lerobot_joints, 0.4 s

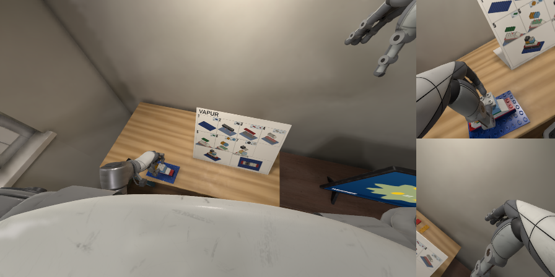R joints 50 80 -6 141 85 -104 66, 511 -320 574, -1 -1 -100, 100 0 -1, 104, tips 9 -10 133, 25 112 135, 7 113 135, -11 113 131. L joints -11 69 -57 134 -17 -42 82, 333 258 95, -3 -18 -98, -98 19 0, 13, tips 16 -30 122, 18 -71 124, 7 -48 68, -11 -46 61. Torso joints 803. Base. Head 6 60. Camera 149 6 765, 48 5 -88, 10 -100 0
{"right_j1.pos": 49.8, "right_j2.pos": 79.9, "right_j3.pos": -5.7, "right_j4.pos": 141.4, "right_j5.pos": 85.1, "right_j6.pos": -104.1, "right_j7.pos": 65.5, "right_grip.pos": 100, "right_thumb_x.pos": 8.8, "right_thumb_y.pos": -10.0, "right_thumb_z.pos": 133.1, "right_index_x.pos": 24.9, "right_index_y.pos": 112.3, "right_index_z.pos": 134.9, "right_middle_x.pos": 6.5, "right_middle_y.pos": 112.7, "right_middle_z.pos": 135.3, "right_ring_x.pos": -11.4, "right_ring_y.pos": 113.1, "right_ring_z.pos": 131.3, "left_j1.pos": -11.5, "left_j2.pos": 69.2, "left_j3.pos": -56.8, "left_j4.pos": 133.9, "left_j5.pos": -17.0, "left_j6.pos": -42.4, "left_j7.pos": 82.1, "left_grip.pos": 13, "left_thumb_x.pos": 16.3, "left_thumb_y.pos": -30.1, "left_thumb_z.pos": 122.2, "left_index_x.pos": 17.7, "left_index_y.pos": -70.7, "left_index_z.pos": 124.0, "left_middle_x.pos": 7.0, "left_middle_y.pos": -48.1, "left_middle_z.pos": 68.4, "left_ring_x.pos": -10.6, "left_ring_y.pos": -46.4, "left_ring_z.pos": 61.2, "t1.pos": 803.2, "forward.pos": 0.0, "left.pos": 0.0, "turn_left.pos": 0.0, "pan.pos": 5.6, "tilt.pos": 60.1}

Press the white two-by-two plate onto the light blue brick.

{"right_j1.pos": 49.9, "right_j2.pos": 79.8, "right_j3.pos": -5.8, "right_j4.pos": 141.4, "right_j5.pos": 85.0, "right_j6.pos": -104.1, "right_j7.pos": 65.5, "right_grip.pos": 100, "right_thumb_x.pos": 8.8, "right_thumb_y.pos": -9.9, "right_thumb_z.pos": 133.1, "right_index_x.pos": 24.9, "right_index_y.pos": 112.2, "right_index_z.pos": 134.9, "right_middle_x.pos": 6.5, "right_middle_y.pos": 112.7, "right_middle_z.pos": 135.4, "right_ring_x.pos": -11.4, "right_ring_y.pos": 113.0, "right_ring_z.pos": 131.4, "left_j1.pos": -12.4, "left_j2.pos": 67.1, "left_j3.pos": -56.9, "left_j4.pos": 133.6, "left_j5.pos": -19.9, "left_j6.pos": -45.4, "left_j7.pos": 82.2, "left_grip.pos": 0, "left_thumb_x.pos": 17.3, "left_thumb_y.pos": -39.0, "left_thumb_z.pos": 120.2, "left_index_x.pos": 19.1, "left_index_y.pos": -60.8, "left_index_z.pos": 119.8, "left_middle_x.pos": 6.9, "left_middle_y.pos": -48.1, "left_middle_z.pos": 68.3, "left_ring_x.pos": -10.6, "left_ring_y.pos": -45.6, "left_ring_z.pos": 61.8, "t1.pos": 803.2, "forward.pos": -0.1, "left.pos": 0.1, "turn_left.pos": 0.0, "pan.pos": 5.6, "tilt.pos": 60.1}
